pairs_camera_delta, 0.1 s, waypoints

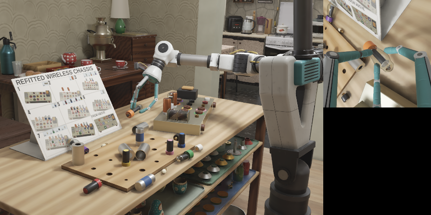R -112 3 1644, -43 88 -20, 32 36 87, 33, tips 0 -18 197, 22 12 199, -22 12 199. Base. Camera 548, 3 -96 -28

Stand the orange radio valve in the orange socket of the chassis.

position x=+12 y=-70 z=-10 rotation rx=+14.0 ry=-4.1 rz=+0.6 grip=-15 thumb thumb_x=+0 thumb_y=+4 thumb_z=-1 index index_x=-20 index_y=-4 index_z=-6 middle middle_x=+20 middle_y=-5 middle_z=-6 | base forward=+1 left=+0 turn_left=+0.0
